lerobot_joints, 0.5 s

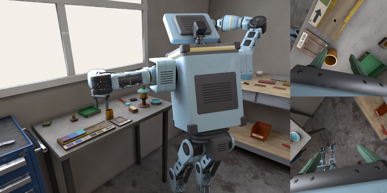R joints 3 138 34 101 138 -91 33, 398 -312 416, 0 0 -100, 0 -100 0, 110. L joints 106 111 -95 114 -92 83 -32, 257 585 108, 1 0 -100, 58 81 1, 68. Torso joints 472. Base. Camera -919 588 584, 91 -24 -34, -26 -97 -3
{"right_j1.pos": 3.0, "right_j2.pos": 138.3, "right_j3.pos": 34.3, "right_j4.pos": 100.9, "right_j5.pos": 137.6, "right_j6.pos": -90.7, "right_j7.pos": 32.7, "right_grip.pos": 100, "left_j1.pos": 105.8, "left_j2.pos": 110.6, "left_j3.pos": -95.1, "left_j4.pos": 114.1, "left_j5.pos": -92.3, "left_j6.pos": 83.0, "left_j7.pos": -32.1, "left_grip.pos": 62, "t1.pos": 472.4, "forward.pos": 0.0, "left.pos": 0.0, "turn_left.pos": 0.0}

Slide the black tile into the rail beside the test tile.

{"right_j1.pos": 2.8, "right_j2.pos": 138.3, "right_j3.pos": 34.3, "right_j4.pos": 101.0, "right_j5.pos": 137.6, "right_j6.pos": -90.5, "right_j7.pos": 32.7, "right_grip.pos": 100, "left_j1.pos": 105.0, "left_j2.pos": 92.5, "left_j3.pos": -93.1, "left_j4.pos": 113.0, "left_j5.pos": -92.0, "left_j6.pos": 84.7, "left_j7.pos": -1.8, "left_grip.pos": 62, "t1.pos": 473.3, "forward.pos": 0.0, "left.pos": 0.0, "turn_left.pos": 0.0}
